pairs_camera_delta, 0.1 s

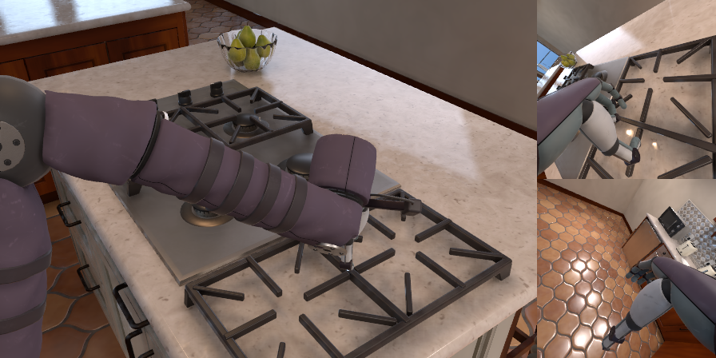R 169 331 230, 2 83 55, 98 10 -19, 114, tips 15 -24 137, 21 109 141, 4 109 141, -13 110 136, -28 111 118. L 135 118 823, 2 84 55, -24 53 -81, 38, tips 15 -4 130, 15 -80 131, 7 -35 80, -9 -33 70, -22 -32 63. Camera 635, -2 -83 -55

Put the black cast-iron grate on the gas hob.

R: position x=+0 y=+0 z=+0 | L: position x=+2 y=+1 z=+3 rotation rx=+0.2 ry=-1.1 rz=-0.9 grip=+1 thumb thumb_x=+0 thumb_y=+0 thumb_z=+0 middle middle_x=+0 middle_y=+0 middle_z=+0 ring ring_x=+0 ring_y=+0 ring_z=+0 little little_x=+0 little_y=+1 little_z=+0
